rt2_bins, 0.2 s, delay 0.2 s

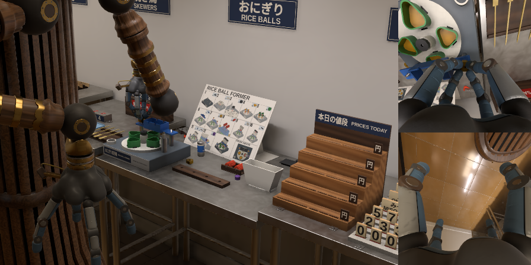R 300 -444 241, 0 0 -100, 77 64 0, 195, tips 0 -110 179, 109 0 179, 0 109 179, -109 0 179. L -54 727 164, 0 0 -100, -99 -13 0, 16, tips 0 17 179, 19 0 180, 1 -19 180, -19 -1 180. Base. Camera 876 -1433 883, -27 90 -33, 96 29 1

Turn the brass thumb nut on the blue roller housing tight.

0 128 128 128 128 128 128 0 128 128 128 128 128 128 128 128 128 128 128 128 128 128 128 128 129 219 236 128 128 128 127 128 128 128 129 128 129 128 128 128 128 128
